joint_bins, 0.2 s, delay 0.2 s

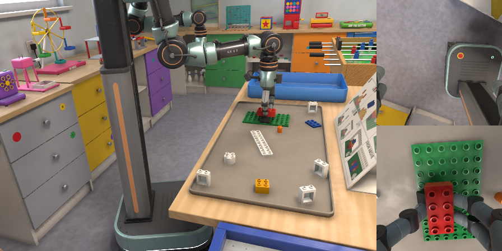R joints 2 -4 94 -3 -96 -66, 431 -212 812, 0 1 -100, 40 91 1, 28, tips 0 -22 145, 12 23 147, -12 23 147. L joints -33 19 131 16 -96 102, 242 281 862, 0 0 -100, 0 -100 0, 126, tips 0 75 145, 12 -74 147, -12 -74 147. Torso joints 810. Base. Camera 141 -1199 1222, 1 91 -42, 100 -4 -6

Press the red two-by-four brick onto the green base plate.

128 128 131 128 124 128 91 128 123 128 128 133 127 128 132 128 128 128 128 128 128 128 255 128 128 128 128 128 128 128 128 128 128 128 128 128
